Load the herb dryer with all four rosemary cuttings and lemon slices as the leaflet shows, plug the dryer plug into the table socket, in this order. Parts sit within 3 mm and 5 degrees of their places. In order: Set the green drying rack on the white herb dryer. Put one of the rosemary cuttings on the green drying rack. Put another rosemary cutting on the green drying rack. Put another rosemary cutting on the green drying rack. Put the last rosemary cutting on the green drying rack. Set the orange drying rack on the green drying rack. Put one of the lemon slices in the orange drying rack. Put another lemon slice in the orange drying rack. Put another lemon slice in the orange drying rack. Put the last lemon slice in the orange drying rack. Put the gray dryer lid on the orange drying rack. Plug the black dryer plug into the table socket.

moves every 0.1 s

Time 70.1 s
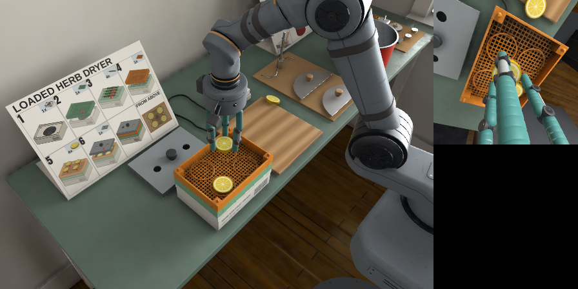C548 R502680409501600500591499541051e548573388

R460504471500513500500
R469508478500509501500
R480510487500505502500
R491507495
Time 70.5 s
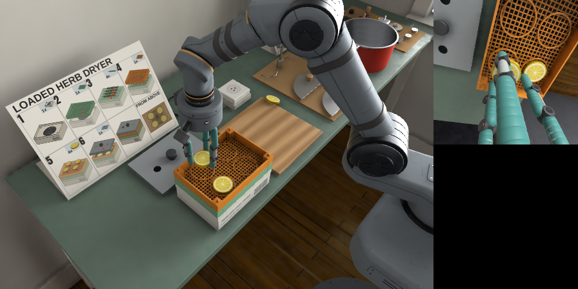C548 R490683401501600501596499529051e537578383

R498502499500501501500
hold
hold
R500508500
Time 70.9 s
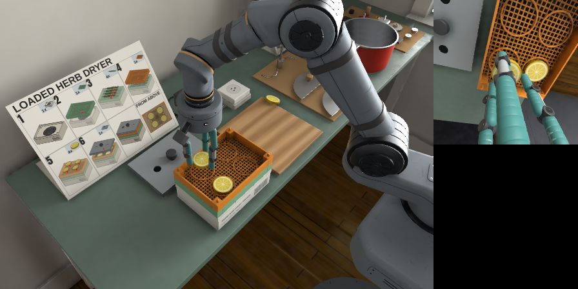C548 R490684400500600501596500528051e537578383

R500516500
R500519500
R500518500
R500514500
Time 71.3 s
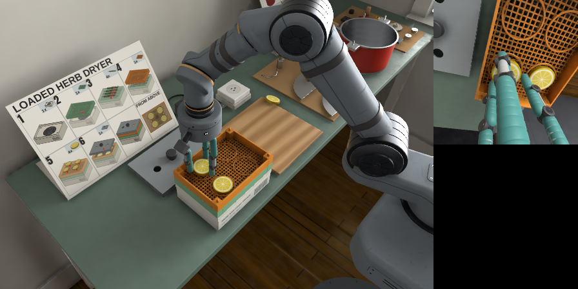C548 R490692400501600500596499528051e534581384

R500509500
R500504500
hold
R500500500
hold
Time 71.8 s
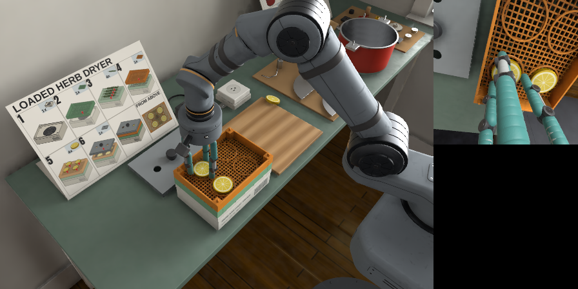C548 R490693400500600501596500528051e533582384

R500500500500500500508
hold
hold
hold
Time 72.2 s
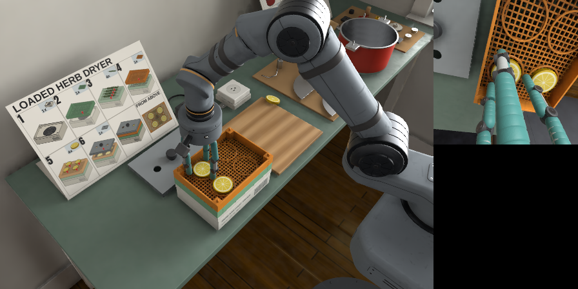C548 R490693400500600501596500528059e533582384

hold
hold
R500487500
R501475503500499501500
R509473515499498502500
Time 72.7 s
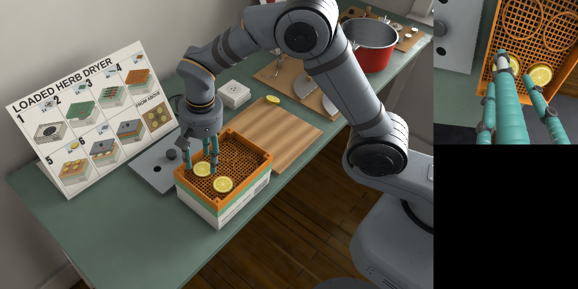C548 R490687401499600501596501530059e536579384

R518479529498496503500
R525488541497496503500
R528496546498496503500
R529500547498496503500
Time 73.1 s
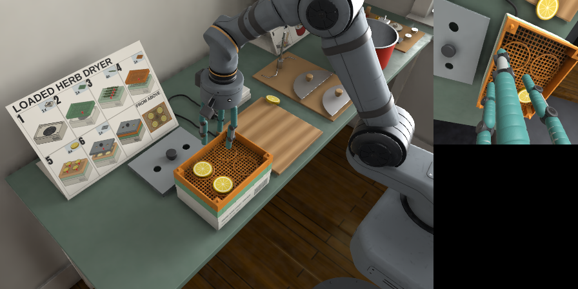C548 R501682419494600497593507535059e547576393

R529500546498496504500
R529500547498496504500
R529500547499496503500
R528500547499496503500
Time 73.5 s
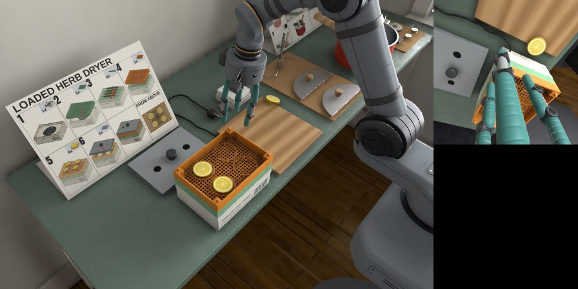C548 R514682440489599494590512541059e557576407

R528501547498496504500
R529503547498496504500
R529506546499496503500
R527512545499496504500
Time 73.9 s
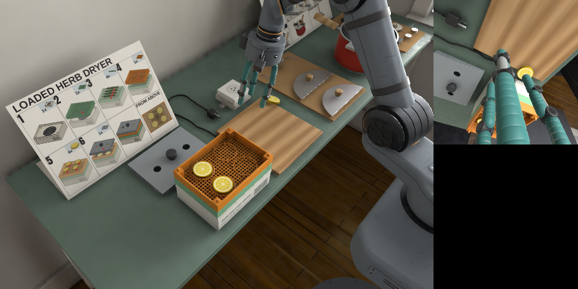C548 R526684460484598490587518546059e565581422

R526519544499496504500
R526524543499496504500
R525527541500497504500
R524528540500497504500
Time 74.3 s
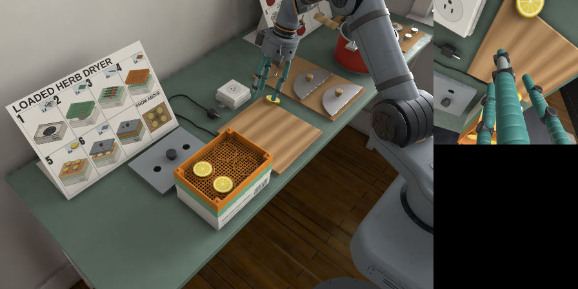C548 R538695478479597487583525550059e573592439

R524528540500496504500
R524528541500496505500
R523527540500497505500
R519522533500497504500
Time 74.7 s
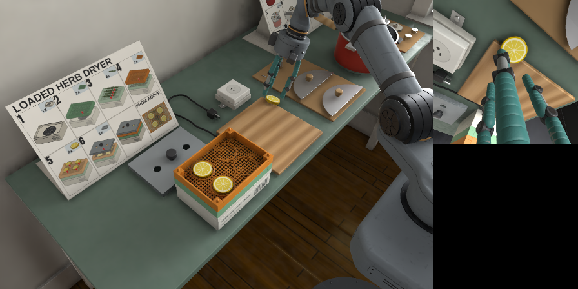C548 R549707495474595484578531555059e582611453

R514517524
R506509513501499501500
R501503505
hold
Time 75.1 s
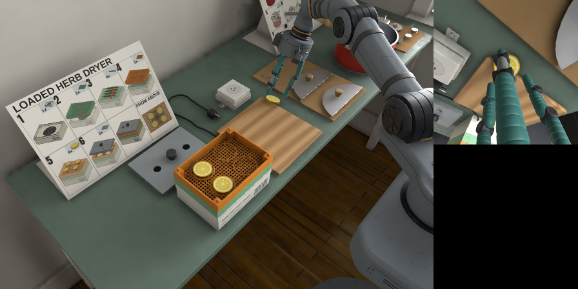C548 R551710500473595483576532556059e585623457

hold
R499506499500501500505
R498512497
R497514496500500501500
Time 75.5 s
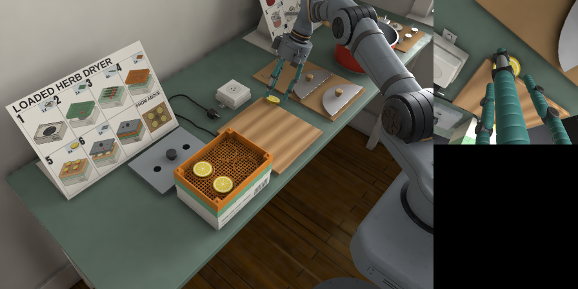C548 R551714499473595483577532556064e585623457

R497512497
R498509498
R499507499
R499504499
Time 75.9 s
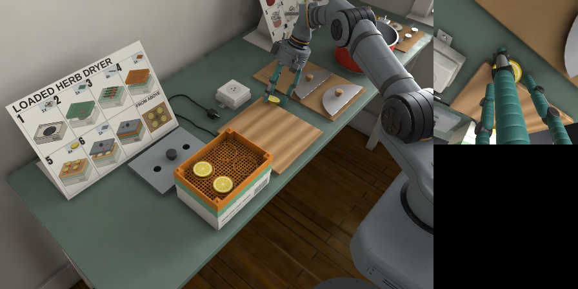C548 R550717498472595484576532556064e584625457

hold
hold
hold
R500500500500500500486
hold
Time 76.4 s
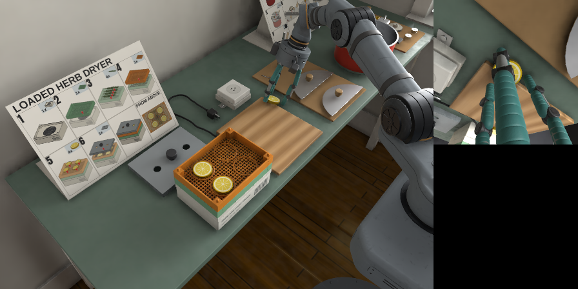C548 R550718498472595484576532556063e584624457

hold
hold
hold
hold
hold
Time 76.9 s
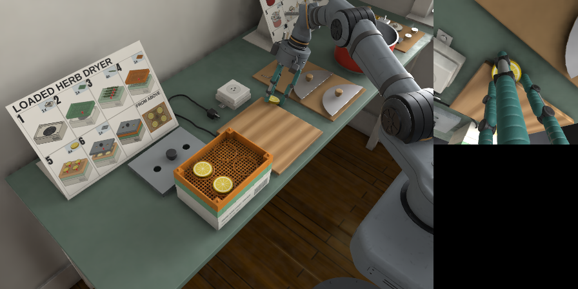C548 R550718498472595484576532556051e584624457

hold
R499488498500500499500
R497476494501501499500
R490471482502503497500
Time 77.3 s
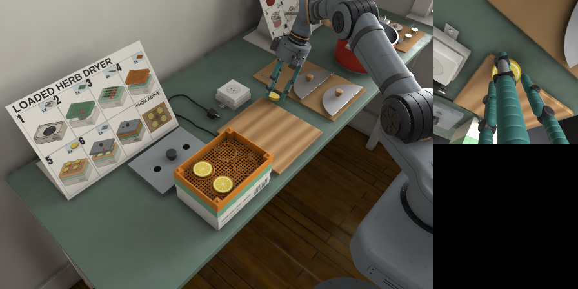C548 R549711496473595485578531555051e584618456

R484473469502504496500
R478473461503504495500
R478473458503504495500
R477472457502504495500
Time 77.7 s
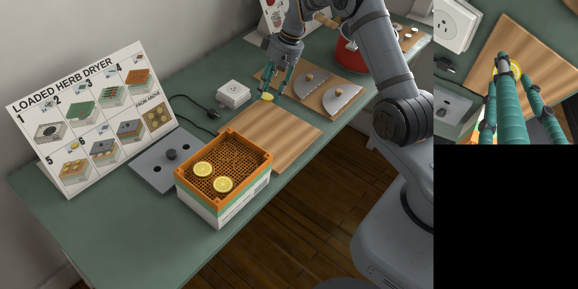C548 R540699480478597492583523551051e575596442

R478472457501505495500
R477473457501505495500
R477474457502504495500
R477474457502504495500
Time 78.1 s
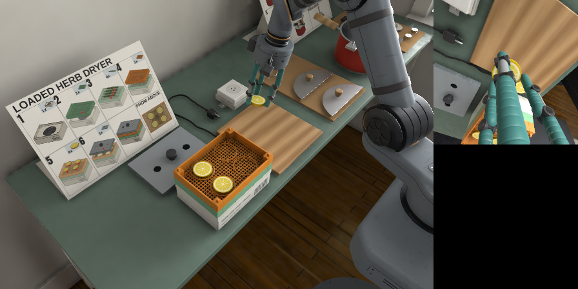C548 R529687461484599498588515546051e568581424

R476476456502504495500
R475481455502504495500
R474487453502505495500
R474493452503505495500
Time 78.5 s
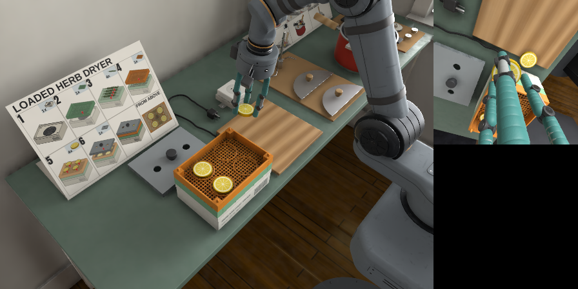C548 R518679441491600503592507539051e561573406

R474498452503504495500
R474501453503505495500
R475503455503505495500
R480507464503504496500
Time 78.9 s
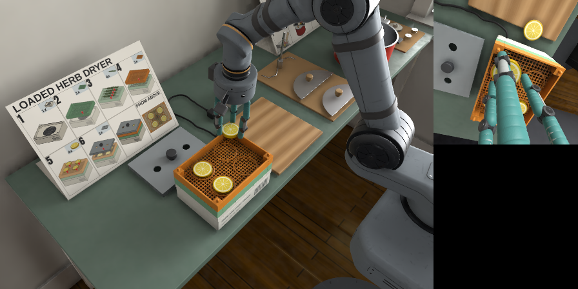C548 R507680421498600509594499533051e552572391

R487510475
R494508488500501499500
R498504497
R499500500
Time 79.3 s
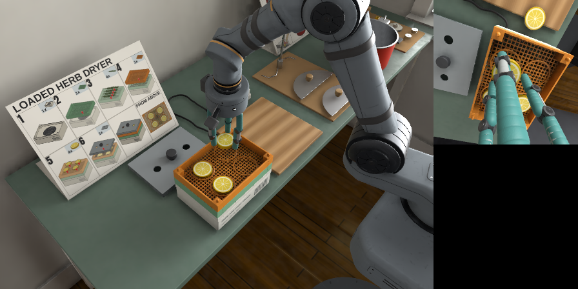C548 R505683417500600510595497532051e547573387

R500499500500500501500
hold
R500500500
R500501500
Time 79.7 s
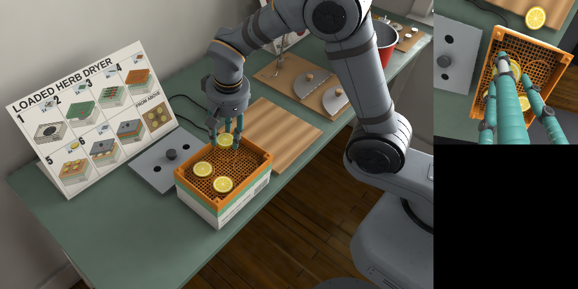C548 R505683417499600510595497532051e547573387

R500507500
R500514500
R500518500
R500518500
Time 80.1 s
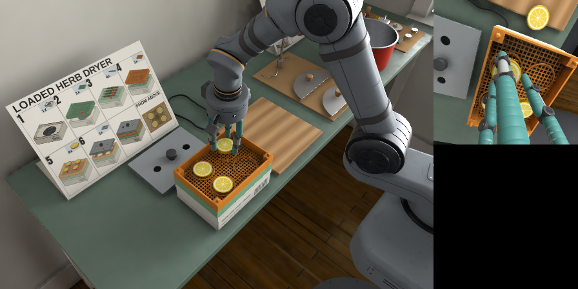C548 R505689416500600510595497531051e545575388

R500514500
R500510500
R500506500
hold
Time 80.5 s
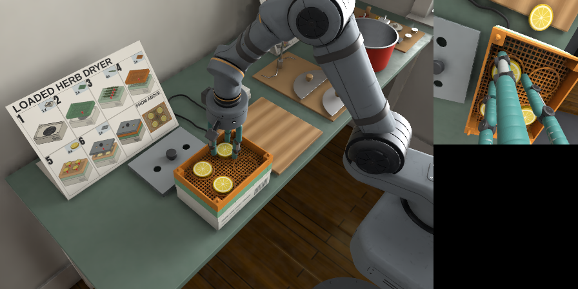C548 R505693416499600510595497532051e542577389

hold
hold
R501500500501500500507
hold
R500500499500500500500
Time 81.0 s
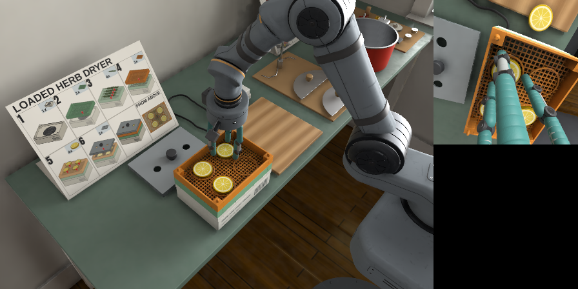C548 R505693416499599510595497532058e542577389

hold
hold
hold
R500488501
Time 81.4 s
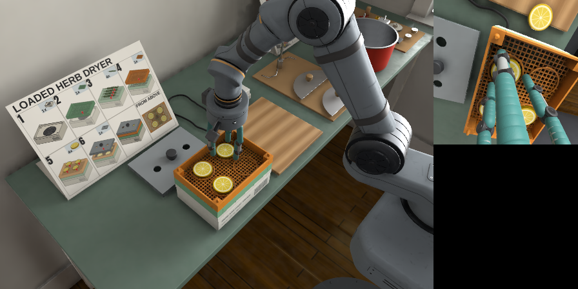C548 R505692416500599510595497531058e542577389

R504477503500501500500
R520476509499506500500
R536481517498510500500e533487510
R544484522497512501500e537488512
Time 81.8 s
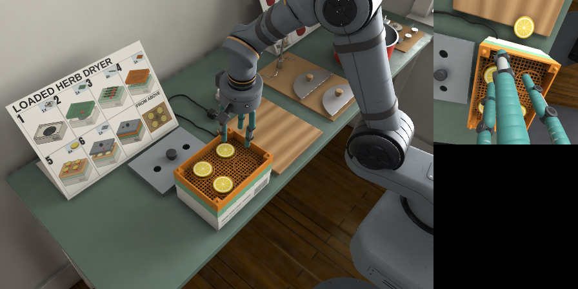C548 R515683421500600509598498522058e552572390

R546486523497513501500e535489510
R544493521497514500500
R540505518497516500500
R525526512497516500500
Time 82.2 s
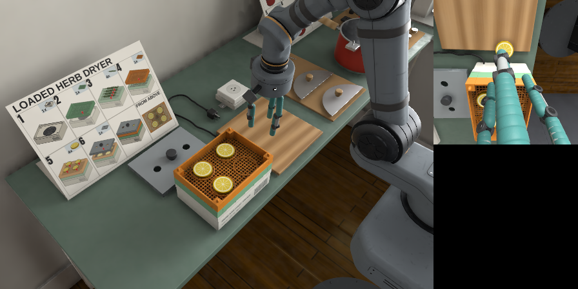C548 R534682430499600505600501499058e565568394

R508543504497515499500
R496551498497513499500
R492549496498511500500
R494540497499509500500
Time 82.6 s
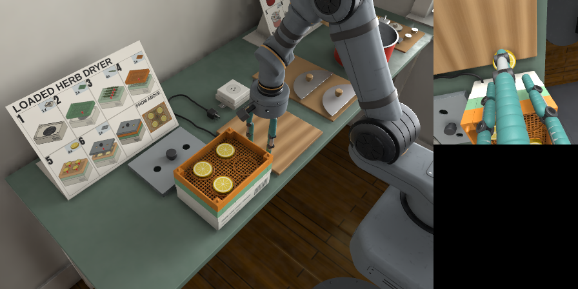C548 R533703430501600500598499480058e555577406

R496529498500507500500
R497515498
hold
hold
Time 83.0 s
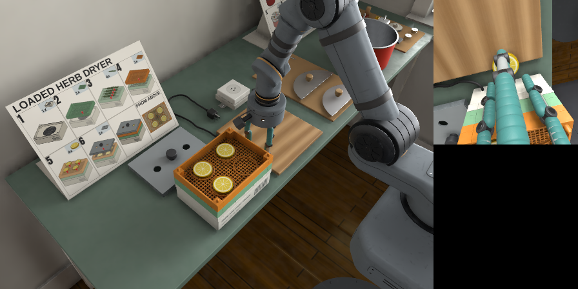C548 R532709429501600500597499476058e550581410

R500500500
R500502500500500501506
R500507500
R500512500500500500500
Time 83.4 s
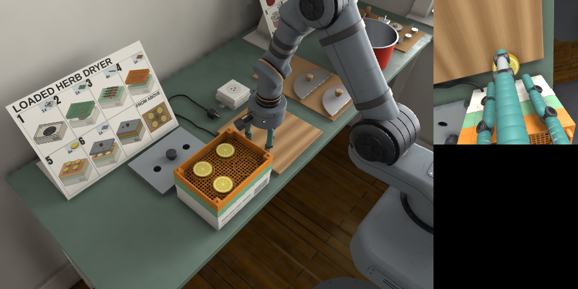C548 R532711429500600500597500476058e549582411

R500513500
R500512500
R500509500
R500507500
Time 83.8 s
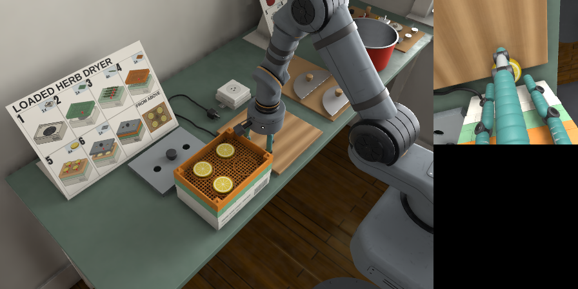C548 R532716429500600500597500476064e547586413

hold
R500501500
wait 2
R500500500500500500486
hold
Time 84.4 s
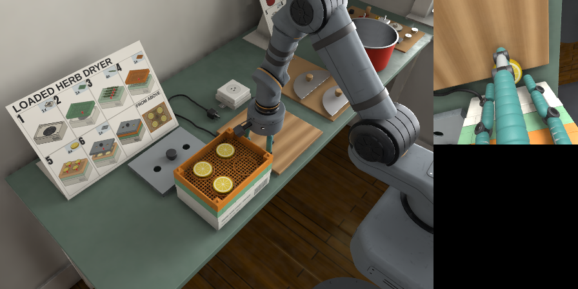C548 R532716429500600500597500476063e546586414

hold
hold
hold
hold
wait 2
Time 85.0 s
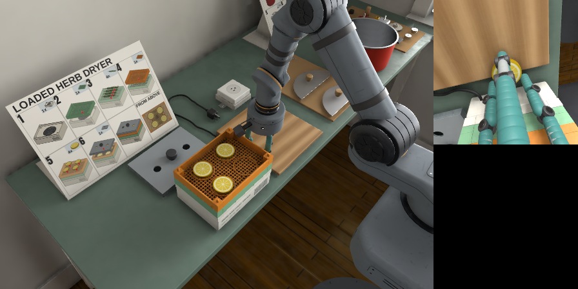C548 R532716429500600500597500476051e546586414

R500489500
R500477500500501500500
R500464499500503500500
R500456498500504500500
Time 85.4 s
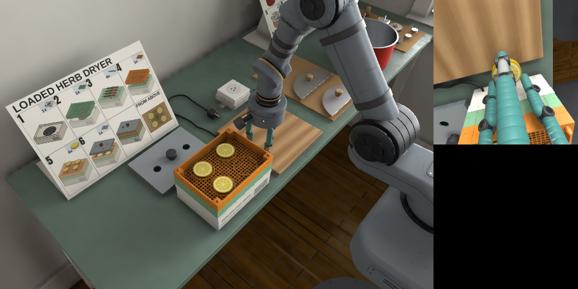C548 R532707429500600500597500474051e551580409

R497452495500505500500
R495452491500505499500
R492453486499505499500
R489456481499505500500
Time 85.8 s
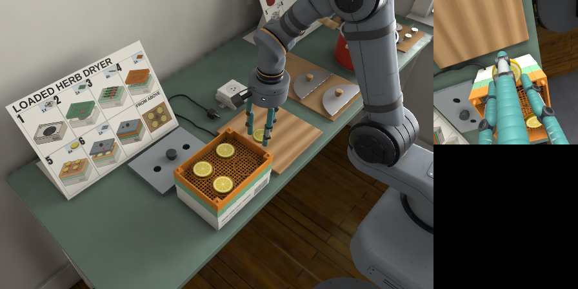C548 R531688426500600501595500468051e560570395

R485466472499505500497
R481479464500505499508
R479498462500505499500
R480513466499505499500
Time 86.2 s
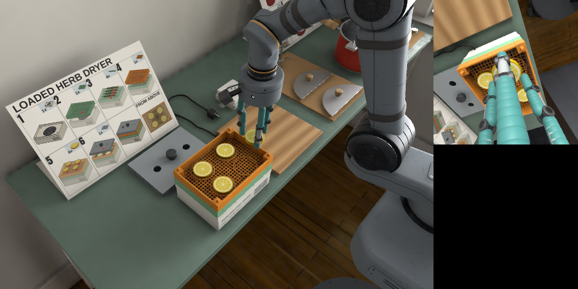C548 R523676411500600501591500460050e561567383

R486519476499504500500
R492518486500503501500
R497511494
hold
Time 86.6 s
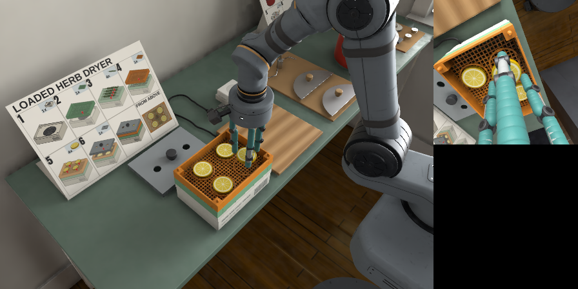C548 R518684404500600500589500455050e555569381

hold
hold
R500507500
R500515500
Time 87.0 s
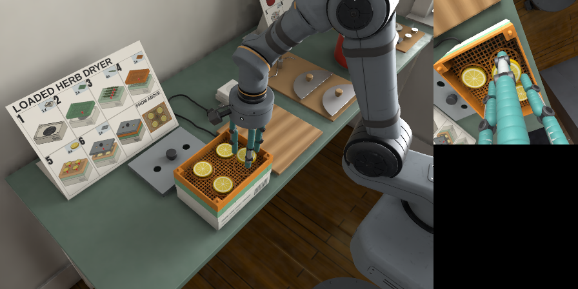C548 R518685404500600500589500455050e554569382

R500519500
R500518500
R500513500
R500509500
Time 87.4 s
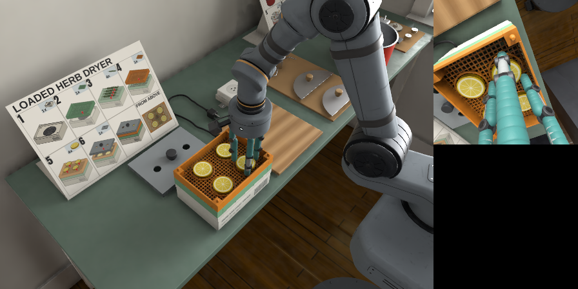C548 R518692404500600500590500455050e549571384

hold
R500501500
hold
hold
R500500500500500500510
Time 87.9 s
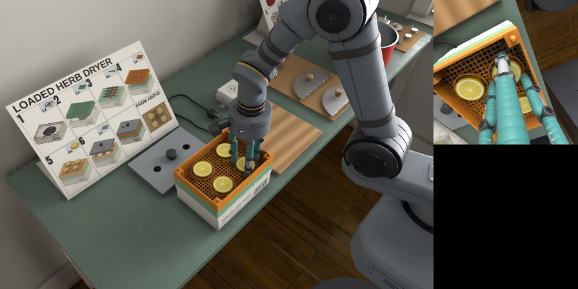C548 R518693404500600500590500455050e549572385

R500500500500500500508
hold
hold
hold
hold
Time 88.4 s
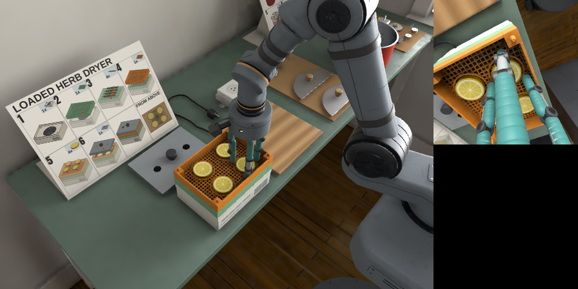C548 R518693404500600500590500455058e549572385

R500489500
R498477501500497500500
R487474506500491500500
R473478512500485500500
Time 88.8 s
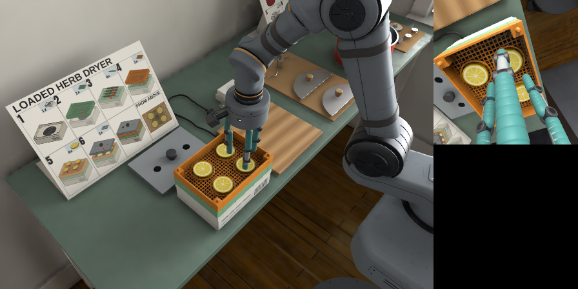C548 R515684406500600501593501464058e552570383

R461488518500481500500
R454496522501481501500
R452500523501482501500
R452501522501482501500
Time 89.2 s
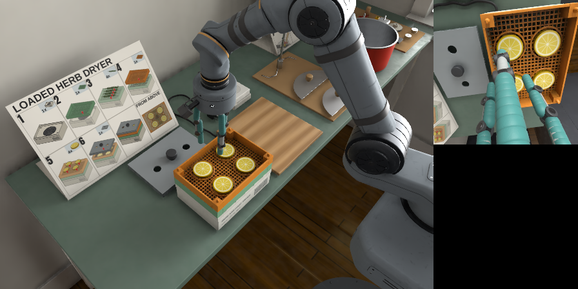C548 R495682415500600501600501491058e542576389

R452502522501482502500
R452505522501481502500
R455515521501480502500
R459526519501480502500
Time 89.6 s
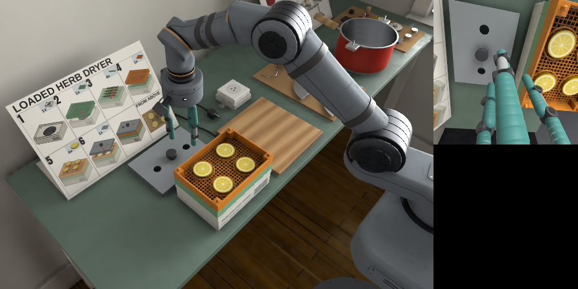C548 R476687424498600501598501520058e528591396

R466535516502481502500
R474539513502483502500
R481534509501487502500
R487526506501490502500
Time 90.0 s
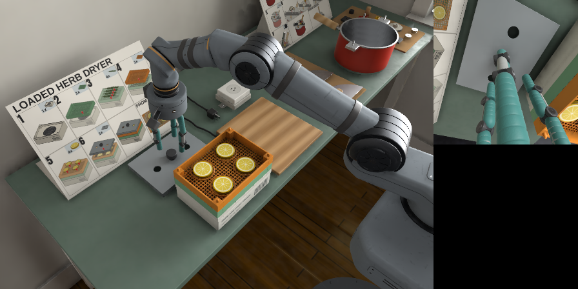C548 R466702429497600502591502541058e519610401

R492514503
hold
R499500500
hold
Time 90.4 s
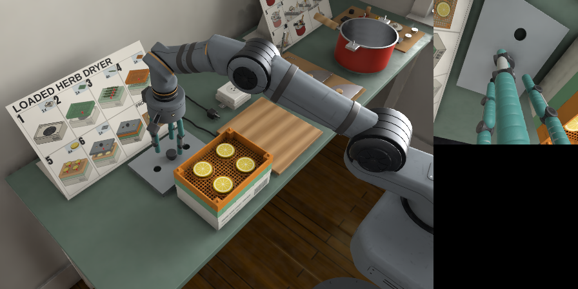C548 R464704429496600502590503544058e518613402

R500502501500500500489
R500510501
R501518502
R501521501
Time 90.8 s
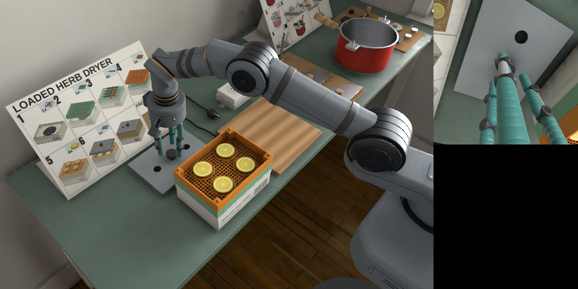C548 R465709430496600502590502544048e517616402

R500518501
R500514500
R499509500
R500505500
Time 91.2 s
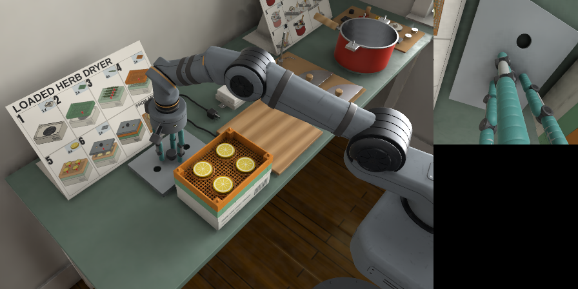C548 R465715430496600502590502544047e517619403

hold
hold
hold
R499500500500500500474
hold
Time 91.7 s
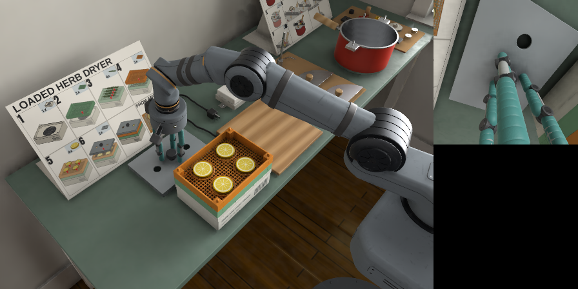C548 R465715430496600502590503544047e517619403

R500500500
hold
hold
hold
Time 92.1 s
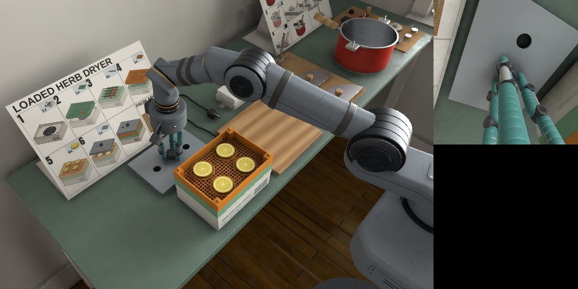C548 R465715430496600502590502544033e517619403

hold
hold
hold
hold
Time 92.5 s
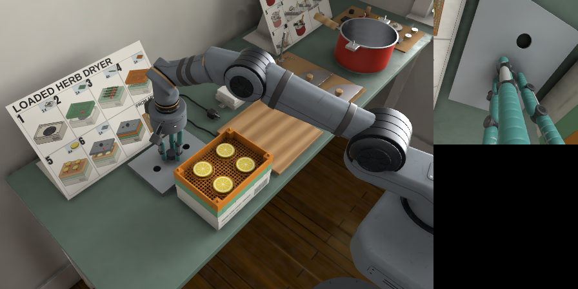C548 R465715430496600502590502544032e517620403

R500487500
R500473500
R500459499
R501450499
